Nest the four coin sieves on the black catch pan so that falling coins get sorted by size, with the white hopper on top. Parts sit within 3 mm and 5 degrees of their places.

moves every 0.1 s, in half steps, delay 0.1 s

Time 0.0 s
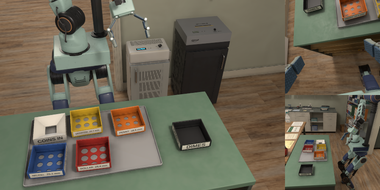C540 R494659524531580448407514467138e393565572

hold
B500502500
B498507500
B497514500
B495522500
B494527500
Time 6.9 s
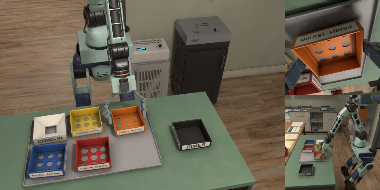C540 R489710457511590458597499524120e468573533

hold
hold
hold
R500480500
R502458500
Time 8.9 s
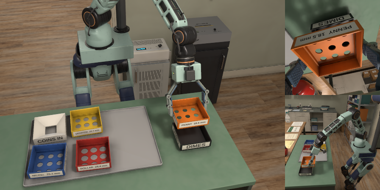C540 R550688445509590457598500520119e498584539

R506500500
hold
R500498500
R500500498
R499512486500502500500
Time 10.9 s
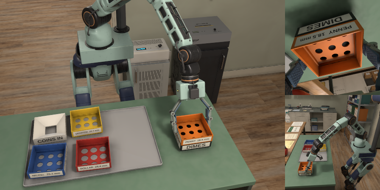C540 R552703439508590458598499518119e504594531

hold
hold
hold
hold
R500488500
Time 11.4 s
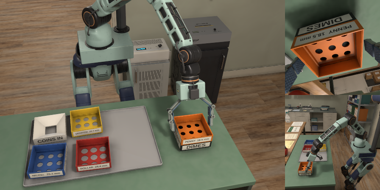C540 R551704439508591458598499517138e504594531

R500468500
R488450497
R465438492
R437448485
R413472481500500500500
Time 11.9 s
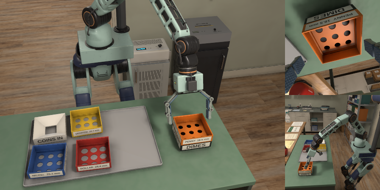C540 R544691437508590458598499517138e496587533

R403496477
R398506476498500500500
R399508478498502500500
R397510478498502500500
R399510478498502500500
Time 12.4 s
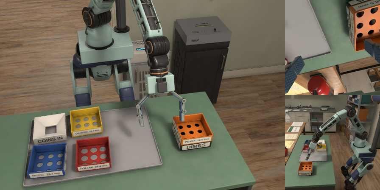C540 R516692431508590456599499517138e482580530

R399510478498502500500
R398510476498502500500
R396508476496502500500
R399508478496502500500
R399508478
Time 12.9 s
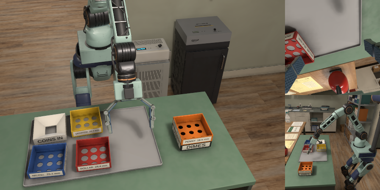C540 R488694425508588454599500515138e468578525

R398510476498502500500
R396510476496502500500
R399510478496502498500
R399508478
R398508476498502500500
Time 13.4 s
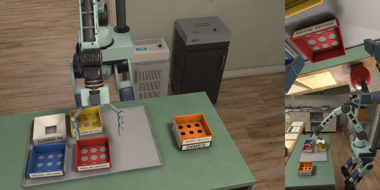C540 R460697419507587451599499514138e450579520

R398510476
R399510478498502500500
R397512478
R405512479
R415512481
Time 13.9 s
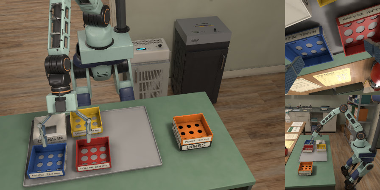C540 R430700413507587451599500513138e432584517

R431510484498500500500
R449508487
R470506494
R488502497
hold
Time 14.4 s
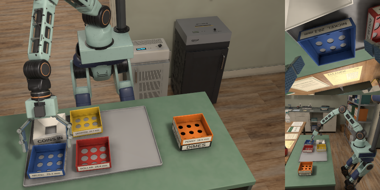C540 R420702410507586450599500513138e423588515

hold
hold
R500514498500502500500
R498528494
R499534488
R501530486
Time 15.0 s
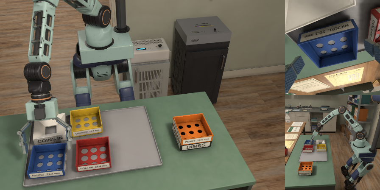C540 R420706410506586450599500512138e423591513

R501524488
R502518492
R502508496498502500500
hold
R500500500500500500500
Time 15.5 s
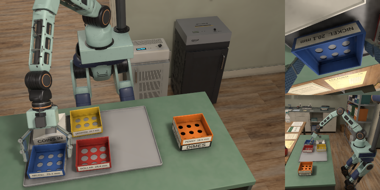C540 R420711407506586449599500511138e423594510

R498500500500500500466
hold
hold
hold
hold
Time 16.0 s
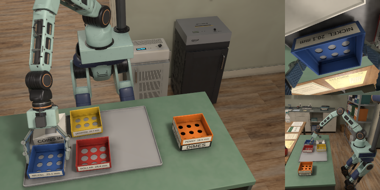C540 R420711407506586449599500511119e423594510

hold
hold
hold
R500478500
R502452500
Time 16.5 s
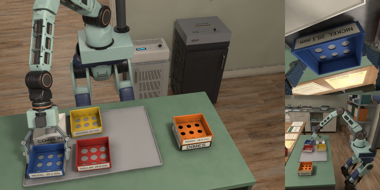C540 R420711407506586450599500511119e423593511

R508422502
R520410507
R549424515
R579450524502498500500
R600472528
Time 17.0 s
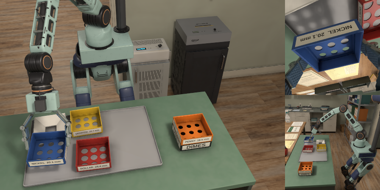C540 R428691409506586449599500511120e432582519

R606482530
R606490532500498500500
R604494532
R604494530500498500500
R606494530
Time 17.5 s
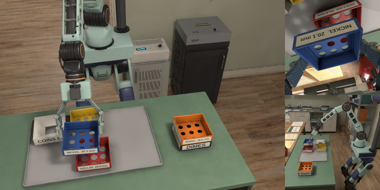C540 R456687418507586449599500513119e449575525

R606494532502496500500
R606492532
R604492530500498498500
R604494532500498498500
R602494530500496500500
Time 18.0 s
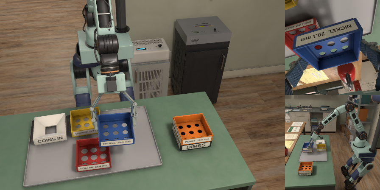C540 R486685426509586450599499515119e465573531

R604494530
R606494530500498500500
R604494530
R604494530500498500500
R604494532
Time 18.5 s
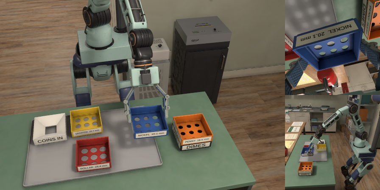C540 R515684434510586450598499517119e480575537

R604492532498498500500
R604494530
R596494527
R584496525
R563496520500498498500
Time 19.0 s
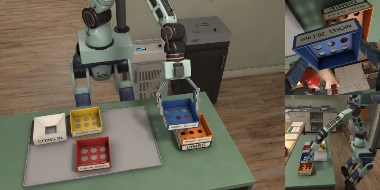C540 R542682442510586450598500518119e493580541

R545496514
R522498507
hold
hold
hold
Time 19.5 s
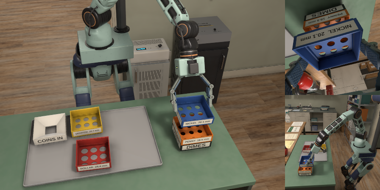C540 R551681444511586450598499519119e496581542

hold
R503510488498502500500
R505520478496502498500
R507530478494502496500
R505532482494502496500
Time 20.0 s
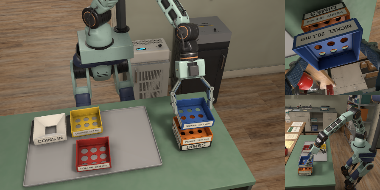C540 R551685441511585448598498518119e498584540

R503528490
R500524496
R498516500
R500514500
R500512500
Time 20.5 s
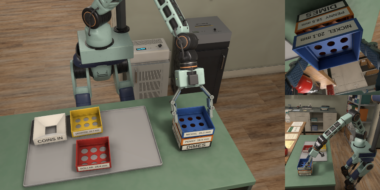C540 R552691439512583446598497518119e501586539

R500512500
hold
hold
R500504500
hold
R500506500502500502519
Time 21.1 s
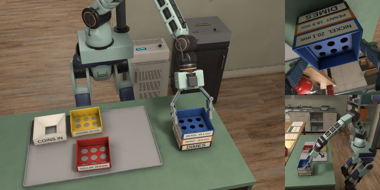C540 R552693439513583446598497518119e502587539

hold
hold
hold
hold
hold
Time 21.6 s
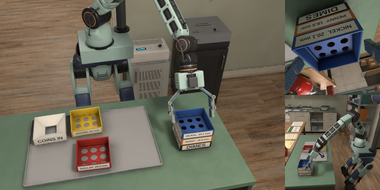C540 R552693439512583446598497518138e502587539

R500496500
R500480500
R498458500
R482440505
R461436510
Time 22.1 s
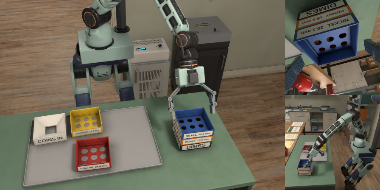C540 R550685440512583446598497518138e498583540

R433456518
R411484523502498502500
R403504523504498504500
R401510524506498504500
R401516526506498504500
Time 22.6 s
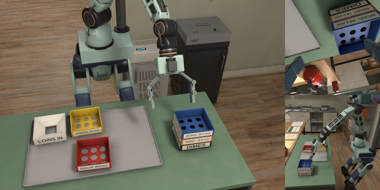C540 R524681446512585449598498519138e482572546

R401518526506498504460
R403522525506498504460
R403522525508498504460
R401524526508498504460
R403524525506498504460
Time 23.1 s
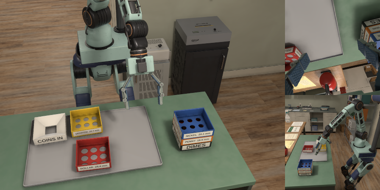C540 R500686453511588453598500522102e468567548

R405524525506498504460
R405522523506498502460
R403522523504500502460
R403524525504500502471
R415522523
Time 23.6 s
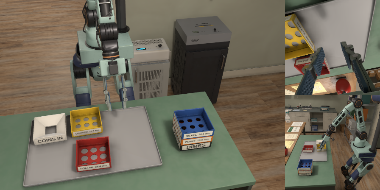C540 R474693460510590457597501523030e455565549

R425518518
R441514515
R459510510
R478506505
hold
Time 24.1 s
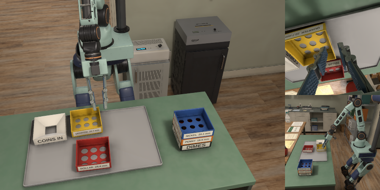C540 R460696464509590457597501523030e447564549

R498500500
hold
hold
R502518492
R501534486500500498500
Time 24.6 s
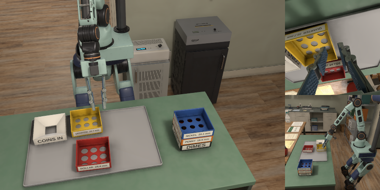C540 R460699463509590458597501523030e447565547

R503542482
R503538482
R503530484
R501522488
R502510496
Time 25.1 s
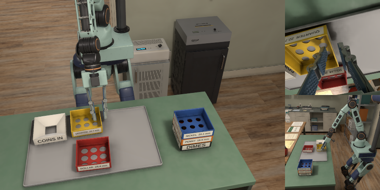C540 R460707459510590458597500523030e445570536

hold
R500500500
R500500500500500500471
hold
R500500500
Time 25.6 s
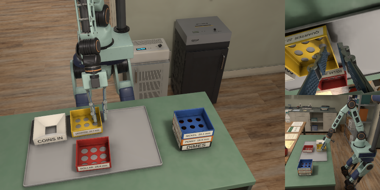C540 R460707459510590458597500523012e445570536

hold
hold
hold
hold
hold
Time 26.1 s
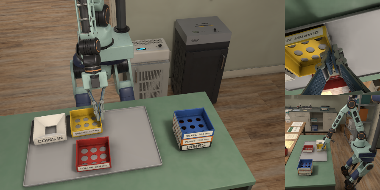C540 R460707459510590458597500523002e445570535

R500478500
R502452500
R516428499
R534420496
R562428493
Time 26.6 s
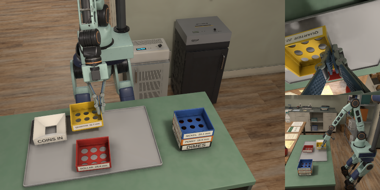C540 R466691458510590458597500522002e450565547

R585444487
R597460485
R603468484500502500500
R603472486
R605472484498502498500
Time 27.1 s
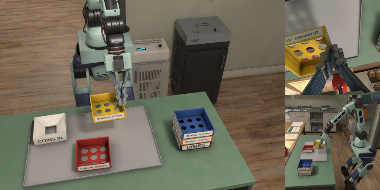C540 R490682454509590458598500522002e460565550

R605472484498502498500
R605472486
R603472486
R605472484500502498500
R603478484
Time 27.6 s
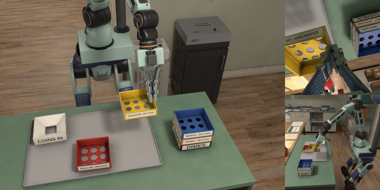C540 R519674450509590458598499520002e472569545

R605480484
R605484484498500500500
R605488484
R599492486
R587494487500500498500
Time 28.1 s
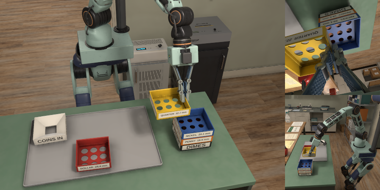C540 R548670445508590458598500519002e487578538

R564498490
R546500493498500498500
R524498497
hold
hold
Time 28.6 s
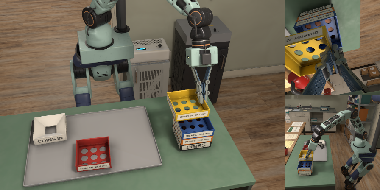C540 R558670444509590457598499519002e494583535

hold
R516510497500502502500
R530524492
R535538490502502504500
R532542492500502504500
